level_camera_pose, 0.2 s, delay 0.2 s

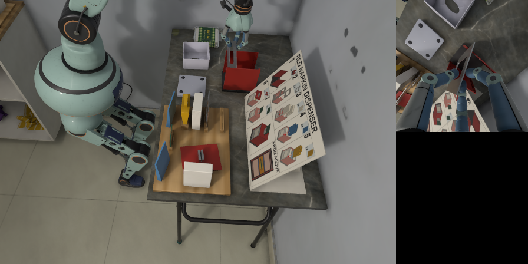R 168 693 898, -2 99 10, 99 0 15, 17, tips 0 -16 147, 15 8 147, -14 8 147. Base. Camera 901, 4 82 57, 100 -4 0
R542673475498599510599500515017t500500500i500500500m500500500 B500500500

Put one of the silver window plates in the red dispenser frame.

R543672470494594534599501514017i499500500m499499500
